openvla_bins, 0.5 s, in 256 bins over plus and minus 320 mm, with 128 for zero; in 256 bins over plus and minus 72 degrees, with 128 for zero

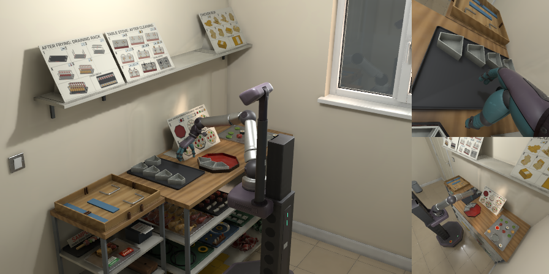R -122 131 3218, 2 93 37, -85 21 -48, 88, tips 15 -5 124, 24 99 125, 6 99 125, -10 40 66, -22 40 59. Base. Camera 1406, 0 -93 -37

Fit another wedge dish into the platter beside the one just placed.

78 121 145 128 191 154 234 128 128 128 128 128 128 128 128 128 128 128 128 128 128 128 128 128 128
